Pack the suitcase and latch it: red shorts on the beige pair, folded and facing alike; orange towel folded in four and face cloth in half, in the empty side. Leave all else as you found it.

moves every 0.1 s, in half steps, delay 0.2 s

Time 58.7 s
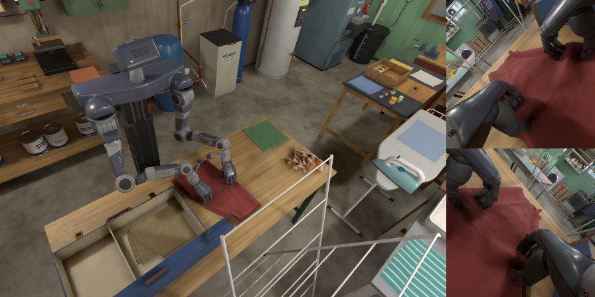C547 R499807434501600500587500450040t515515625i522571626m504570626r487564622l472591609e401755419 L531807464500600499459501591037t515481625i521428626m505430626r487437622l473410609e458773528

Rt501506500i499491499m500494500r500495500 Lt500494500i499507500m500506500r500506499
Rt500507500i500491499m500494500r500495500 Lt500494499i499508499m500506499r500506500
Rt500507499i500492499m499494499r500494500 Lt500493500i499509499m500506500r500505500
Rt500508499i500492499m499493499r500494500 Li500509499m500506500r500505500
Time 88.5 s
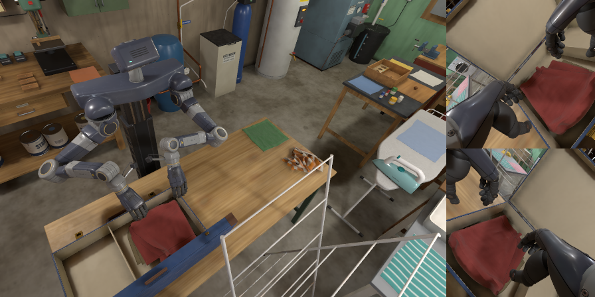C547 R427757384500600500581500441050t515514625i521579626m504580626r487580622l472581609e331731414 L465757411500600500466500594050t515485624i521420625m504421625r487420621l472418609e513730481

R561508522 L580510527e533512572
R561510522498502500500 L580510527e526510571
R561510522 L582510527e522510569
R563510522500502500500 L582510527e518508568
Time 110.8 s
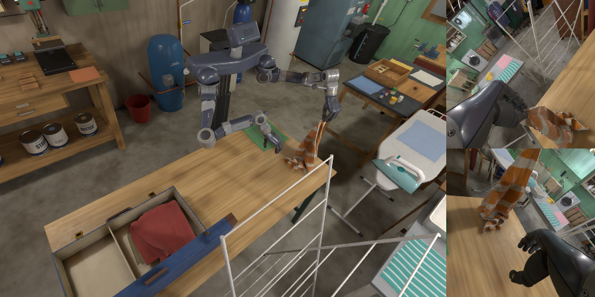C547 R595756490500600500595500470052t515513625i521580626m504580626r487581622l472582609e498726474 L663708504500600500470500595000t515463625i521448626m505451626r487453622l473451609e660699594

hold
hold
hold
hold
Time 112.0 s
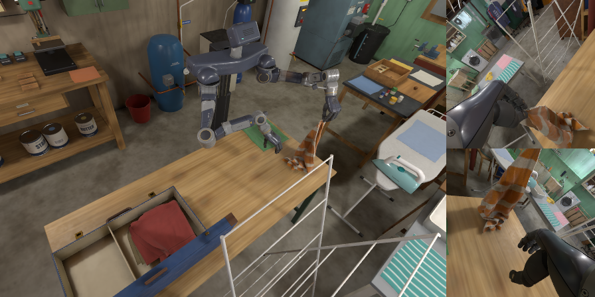C547 R595756490500600500595500470052t515513625i521580626m504580626r487581622l472582609e498726474 L663709504500600500470500595000t515463625i521448626m505451626r487453622l473451609e660699594

hold
hold
hold
hold
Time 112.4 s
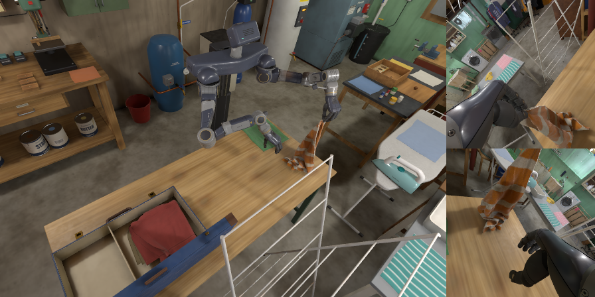C547 R595756490500600500595500470052t515513625i521580626m504580626r487581622l472582609e498726474 L663709504500600500470500595000t515463625i521448626m505451626r487453622l473451609e660699594

hold
hold
hold
hold
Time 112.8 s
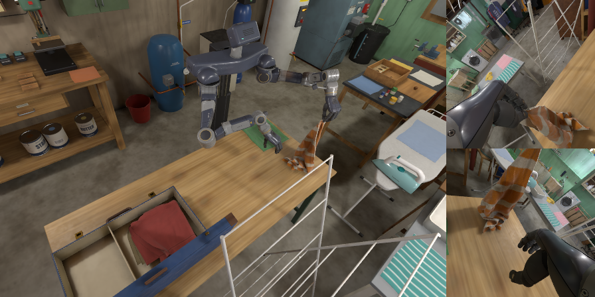C547 R595756490500600500595500470052t515513625i521580626m504580626r487581622l472582609e498726474 L663709504500600500470500595000t515463625i521448626m505451626r487453622l473451609e660699594

hold
hold
hold
hold
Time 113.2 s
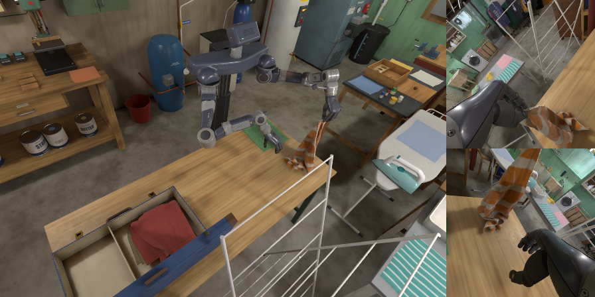C547 R595756490500600500595500470052t515513625i521580626m504580626r487581622l472582609e498726474 L663709504500600500470500595000t515463625i521448626m505451626r487453622l473451609e660699594

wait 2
R498496500 L498496500
R498490500e500490500 L498488500e500486500
R498480500e500478500 L496478501e500474502
R498468500e500466500 L496466503e500466500
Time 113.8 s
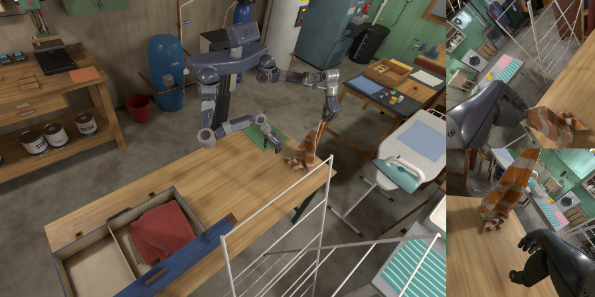C547 R595756490500600500595500470052t515513625i521580626m504580626r487581622l472582609e498726474 L663708504500600500470500595000t515463625i521448626m505451626r487453622l473451609e660699594

R496458503e500458500 L496456503e500460498
R496448503e502454500 L496448503e499452496
R498444500e504452497 L496444501e499450494
R498450500e504456497 L498450500e499454494
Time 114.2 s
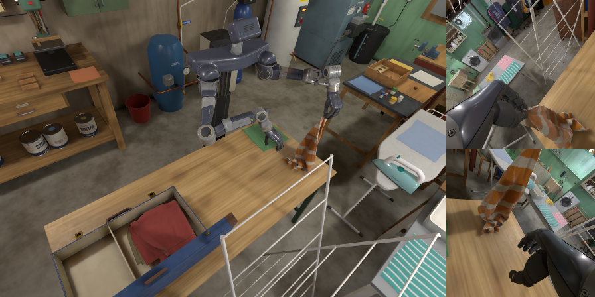C547 R595749490500600500595500470052t515513625i521580626m504580626r487581622l472582609e498719474 L663701504500600500470500595000t515463625i521448626m505451626r487453622l473451609e660692595

R496462501e500462500 L498460500e499462496
R496462503e500462500 L496462501e500464498
R498462502e500462500 L496460503e500464498
R498460502e502462500 L496458503e500462498
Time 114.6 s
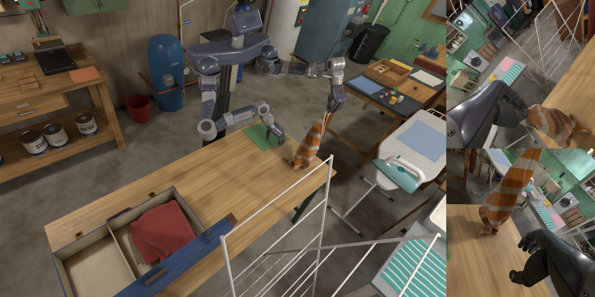C547 R595739490500600500595500470052t515513625i521580626m504580626r487581622l472582609e498710473 L663691504500600500470500595000t515463625i521448626m505451626r487453622l473451609e660682594

R498462500e500464500 L496460503e500462498
R496460501e500462500 L496460501e499462496
R496462501e500462500 L496462501e499464496
R498462500e500464500 L496462501e499464496
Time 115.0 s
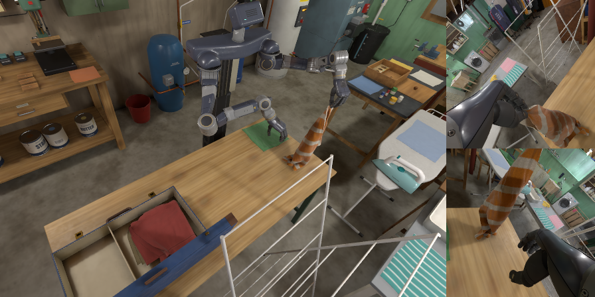C547 R595730490500600500595500470052t515513625i521580626m504580626r487581622l472582609e498701473 L663682504500600500470500595000t515463625i521448626m505451626r487453622l473451609e660673594

R498462500e500464502 L498462500e500462498
R496458503e500460500 L498458502e500458498
R496460503e500460500 L496458503e500460498
R496460501e500460500 L496458503e499462496
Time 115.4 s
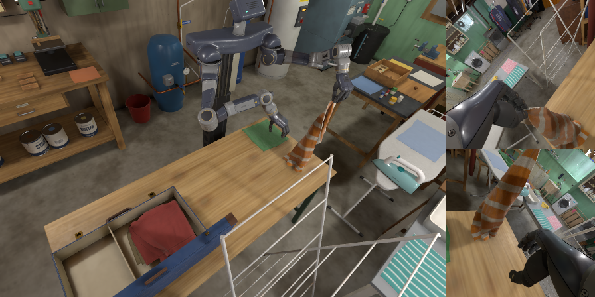C547 R595723490500600500595500470052t515513625i521580626m504580626r487581622l472582609e498693473 L663675504500600500470500595000t515463625i521448626m505451626r487453622l473451609e660665594

R498462500e500462502 L496460501e499462496
R498470500e498466502 L496470501e500466500
R498484502e498478502 L496482501e500480500
hold
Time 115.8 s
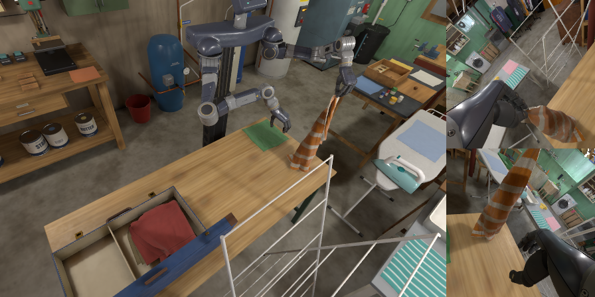C547 R595713490500600500595500470052t515513625i521580626m504580626r487581622l472582609e498684473 L663665504500600500470500595000t515463625i521448626m505451626r487453622l473451609e660656594

hold
hold
R496496501
hold
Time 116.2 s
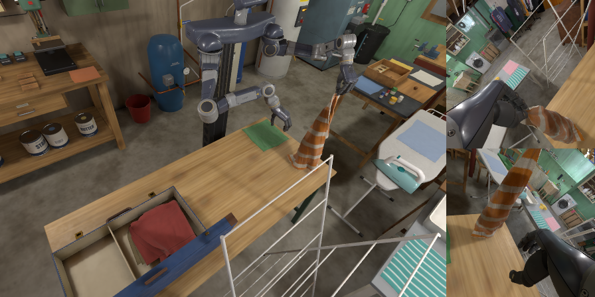C547 R595711490500600500595500470052t515513625i521580626m504580626r487581622l472582609e498681474 L663664504500600500470500595000t515463625i521448626m505451626r487453622l473451609e660654595

hold
R481512505500500498500 L485490496
R467528508499500496500 L476482492
R459532509499500494500 L470480489
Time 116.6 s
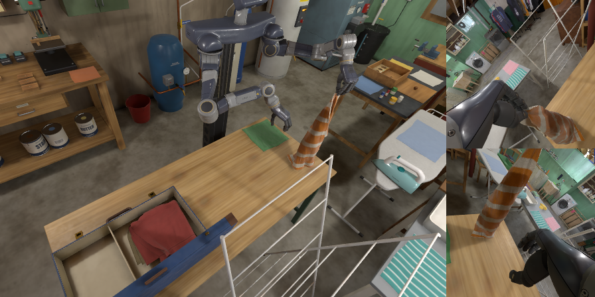C547 R595711490500600500595500470052t515513625i521580626m504580626r487581622l472582609e498681474 L663663504500600500470500595000t515463625i521448626m505451626r487453622l473451609e660654595

R457532509499500494500 L467480487
R459532511497500494500 L469480487
R461532511497500494500 L472480489
R461532511499500494500 L474480490
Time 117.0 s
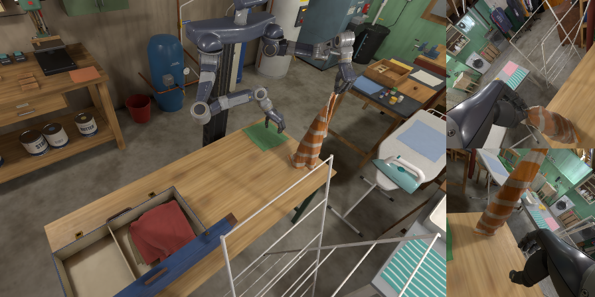C547 R589717492503600499595497470052t515513625i521580626m504580626r487581622l472582609e488688478 L658661502500600500470500595000t515463625i521448626m505451626r487453622l473451609e660651591

R461532511499498494500e446520528 L472480491
R461532511497500494500 L472480491e495478485
R461532509497500496500 L472482489
R461532509499500496500 L472480489
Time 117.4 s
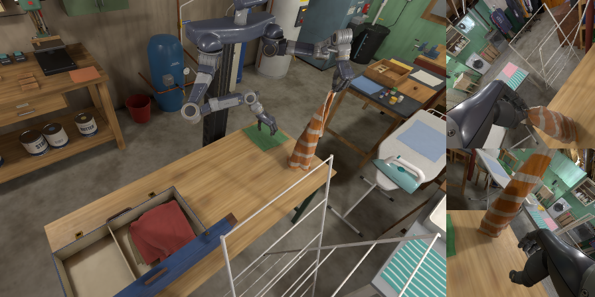C547 R580725494508600498595491470052t515513625i521580626m504580626r487581622l472582609e476694484 L652656499500600500470500595000t515463625i521448626m505451626r487453622l473451609e659648587

R461532511499500494500 L472480489
R461532511499500494500 L472482489
R463532510499500494500 L472482491
R463534510497500496500 L474480490
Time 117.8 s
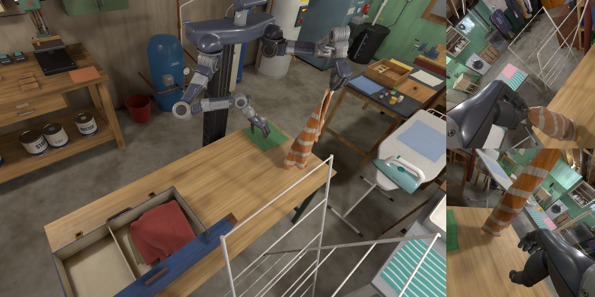C547 R572733495512599496594487470052t515513625i521580626m504580626r487581622l472582609e464699493 L646652496500600500470500595000t515463625i521448626m505451626r487453622l473451609e658644584

R465532510497500496500 L476482490
R477518506 L483488495
hold
hold
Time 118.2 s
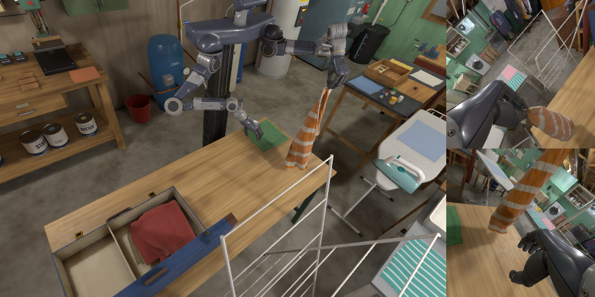C547 R564740497516599495594483470052t515513625i521580626m504580626r487581622l472582609e453699502 L641649493500600500470500595000t515463625i521448626m505451626r487453622l473451609e656641579

hold
hold
hold
L499498504
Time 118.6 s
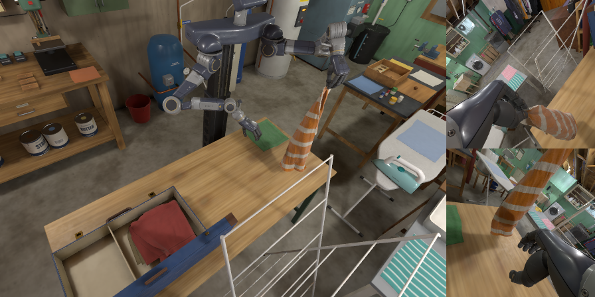C547 R563741497516599495594483470052t515513625i521580626m504580626r487581622l472582609e452699503 L640648493500600500470500595000t515463625i521448626m505451626r487453622l473451609e656640579

hold
L499500504
hold
hold
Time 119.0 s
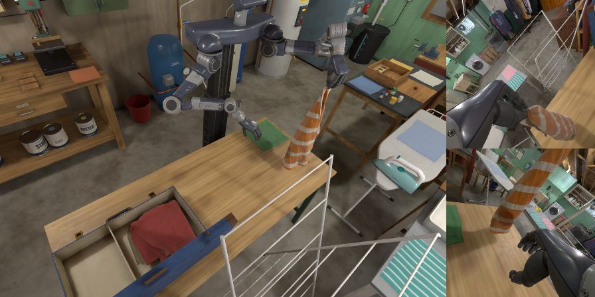C547 R563741497516599495594483470052t515513625i521580626m504580626r487581622l472582609e452699503 L640648493500600500470500595000t515463625i521448626m505451626r487453622l473451609e656640579

hold
hold
hold
hold
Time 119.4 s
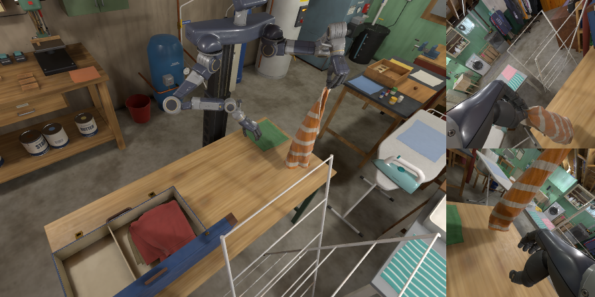C547 R563741497516599495594483470052t515513625i521580626m504580626r487581622l472582609e452699503 L640648493500600500470500595000t515463625i521448626m505451626r487453622l473451609e656641579

hold
hold
Le499522482
Le497536470
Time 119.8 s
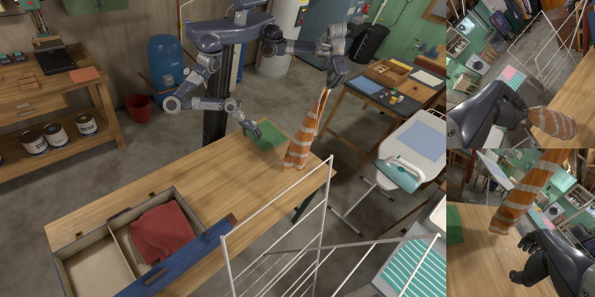C547 R563741497516599495594483470052t515513625i521580626m504580626r487581622l472582609e452699503 L640648493500600500470500595000t515463625i521448626m505451626r487453622l473451609e656641579

R498500502 L498498502
hold
hold
hold
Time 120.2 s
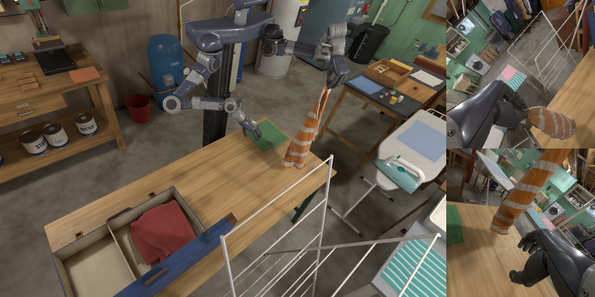C547 R563741497516599495594483470052t515513625i521580626m504580626r487581622l472582609e452698503 L640648493500600500470500595000t515463625i521448626m505451626r487453622l473451609e656645575

B500497500
B499491501
B498482502
B498472503
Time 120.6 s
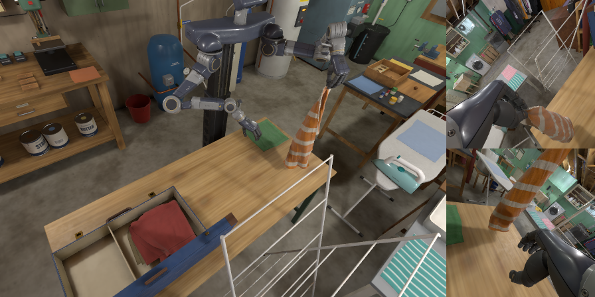C547 R563741498516599495594483470052t515513625i521580626m504580626r487581622l472582609e451698503 L640648493500600500470500595000t515463625i521448626m505451626r487453622l473451609e655645575

B497463504
B496456505
B496450506
B496445507
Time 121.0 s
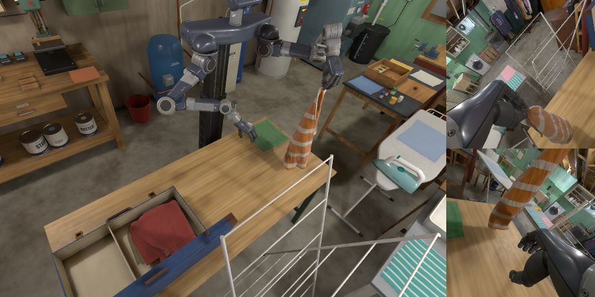C547 R554741493516599495594483471052t515513625i521580626m504580626r487581622l472582609e442698497 L632648489500600500469500595000t515463625i521448626m505451626r487453622l473451609e645645571

B495442507
B495439507
B495438507
B495437508
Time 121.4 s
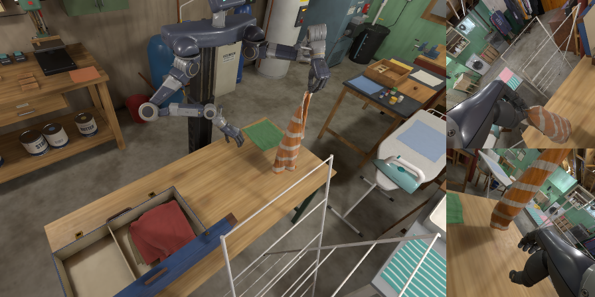C547 R534741482516599495595483473052t515513625i521580626m504580626r487581622l472582609e423698484 L612648480500600500467500595000t515463625i521448626m505451626r487453622l473451609e625645562

B495439507
B495442507
B496446506
B496451506
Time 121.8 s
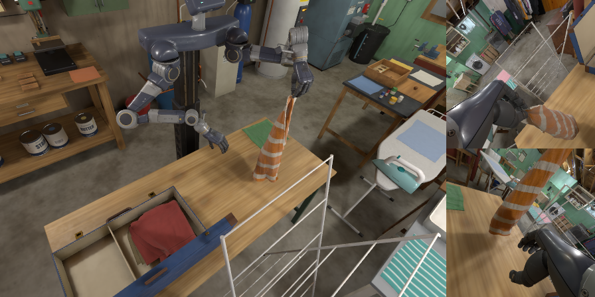C547 R512741469516599496595483475052t515513625i521580626m504580626r487581622l472582609e401698469 L590648469500600500465500594000t515463625i521448626m505451626r487453622l473451609e601645552

L505500505 B497458505
B497466504
B498474503
B498483502
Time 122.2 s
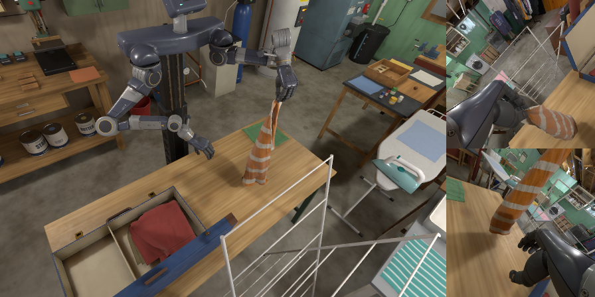C547 R496741459517599496596483476052t515513625i521580626m504580626r487581622l472582609e384698456 L573648460500600501464500593000t515463625i521448626m505451626r487453622l473451609e582645543

B499492501
hold
hold
hold
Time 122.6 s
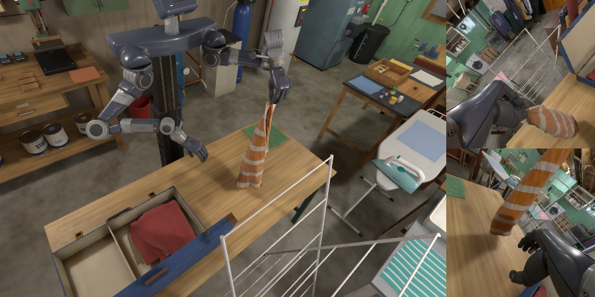C547 R488741454517599496596483477052t515513625i521580626m504580626r487581622l472582609e377698452 L565648455500600501463500593000t515463625i521448626m505451626r487453622l473451609e575645539

hold
hold
hold
hold
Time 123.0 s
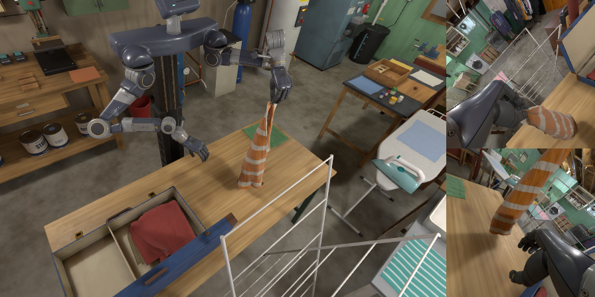C547 R489741455516599496596483477052t515513625i521580626m504580626r487581622l472582609e377698452 L567648456500600500463500593000t515463625i521448626m505451626r487453622l473451609e575645539

hold
hold
hold
hold
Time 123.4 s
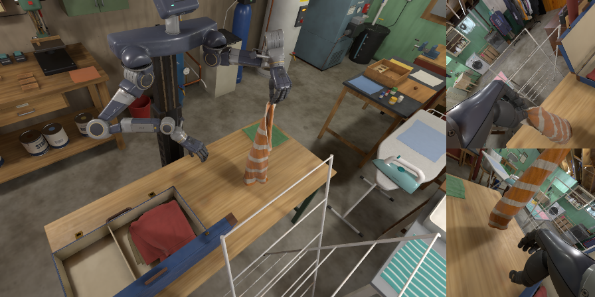C547 R489741454517599496596483477052t515513625i521580626m504580626r487581622l472582609e377698452 L566648456500600500463500593000t515463625i521448626m505451626r487453622l473451609e575645539

hold
hold
hold
hold
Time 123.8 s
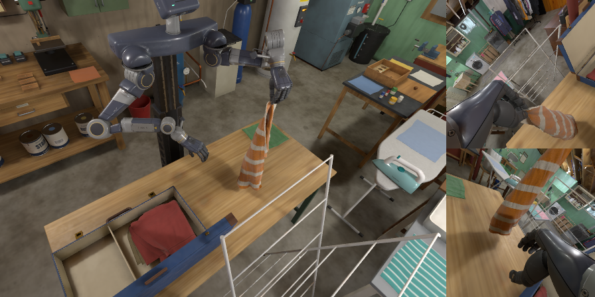C547 R489741454516599496596483477052t515513625i521580626m504580626r487581622l472582609e377698452 L566648456500600500463500593000t515463625i521448626m505451626r487453622l473451609e575645539

hold
hold
hold
hold
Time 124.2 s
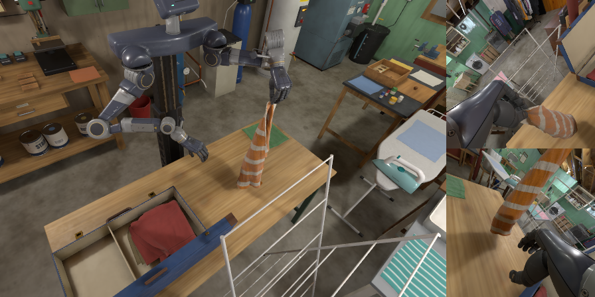C547 R489741454516599496596483477052t515513625i521580626m504580626r487581622l472582609e377698452 L566648456500600500463500593000t515463625i521448626m505451626r487453622l473451609e575645539

hold
hold
hold
hold
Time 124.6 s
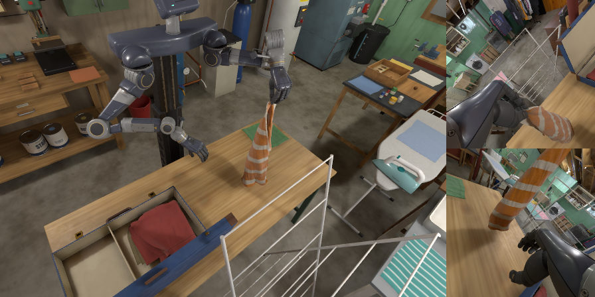C547 R489741454516599496596483477052t515513625i521580626m504580626r487581622l472582609e377698452 L566648456500600500463500593000t515463625i521448626m505451626r487453622l473451609e575645539

hold
hold
hold
hold
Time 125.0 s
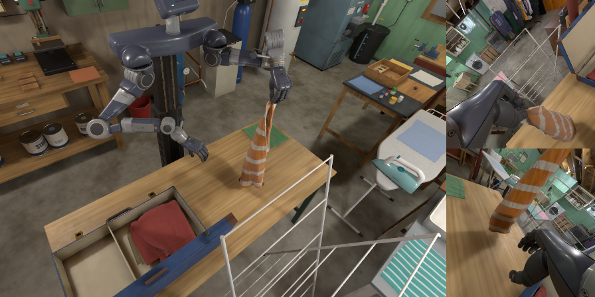C547 R489741454516599496596483477052t515513625i521580626m504580626r487581622l472582609e377698452 L566648456500600500463500593000t515463625i521448626m505451626r487453622l473451609e575645539

hold
hold
hold
hold
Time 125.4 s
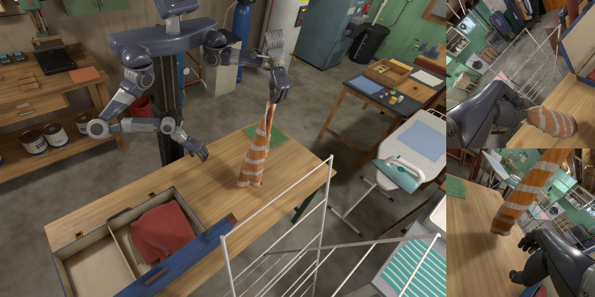C547 R489741454516599496596483477052t515513625i521580626m504580626r487581622l472582609e377698452 L566648456500600500463500593000t515463625i521448626m505451626r487453622l473451609e575645539

hold
hold
hold
hold
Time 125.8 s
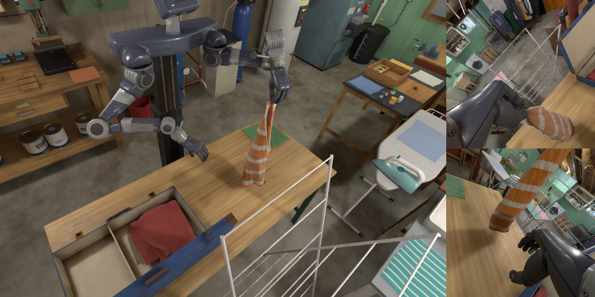C547 R489741454516599496596483477052t515513625i521580626m504580626r487581622l472582609e377698452 L566648456500600500463500593000t515463625i521448626m505451626r487453622l473451609e575645539

hold
hold
hold
hold
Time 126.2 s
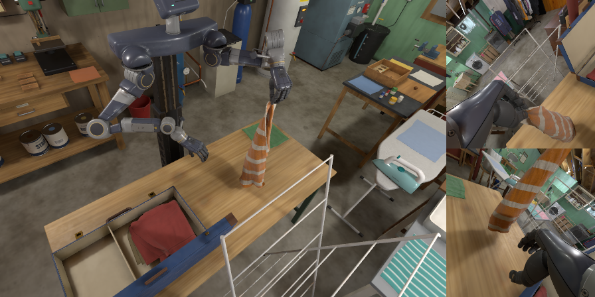C547 R489741454516599496596483477052t515513625i521580626m504580626r487581622l472582609e377698452 L566648456500600500463500593000t515463625i521448626m505451626r487453622l473451609e575645539

hold
hold
hold
hold
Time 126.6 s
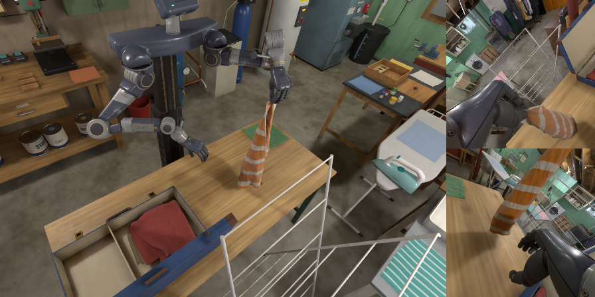C547 R489741454516599496596483477052t515513625i521580626m504580626r487581622l472582609e377698452 L566648456500600500463500593000t515463625i521448626m505451626r487453622l473451609e575645539

hold
hold
hold
hold
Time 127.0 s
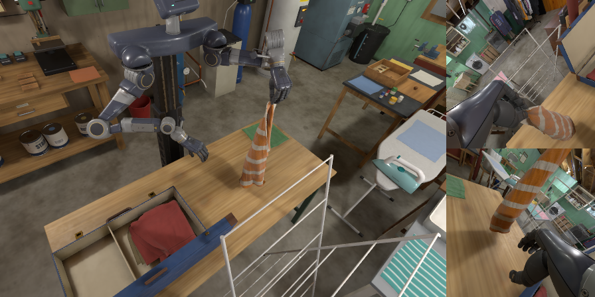C547 R489741454516599496596483477052t515513625i521580626m504580626r487581622l472582609e377698452 L566648456500600500463500593000t515463625i521448626m505451626r487453622l473451609e575645539

hold
hold
hold
hold
